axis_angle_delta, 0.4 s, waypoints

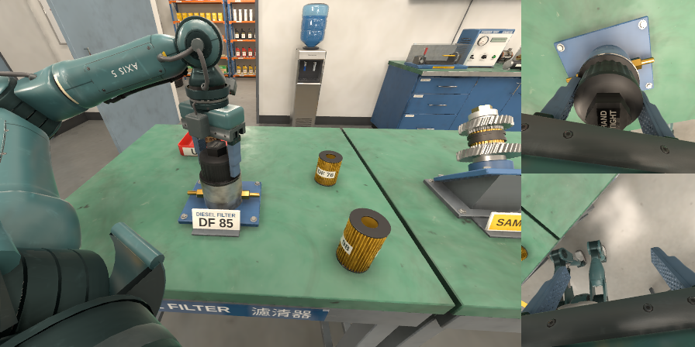R 377 -298 251, 0 0 -100, 0 -100 0, 110. L 342 312 110, -1 0 -100, 5 -100 0, 73. Base. Head 34 36. Camera 102 48 338, 67 45 -59, 55 -83 0

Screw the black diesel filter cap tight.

left position: 0.0 0.0 0.0; gripper: 9.5
base: 0.0 0.0 0.0
head: -0.2 0.0
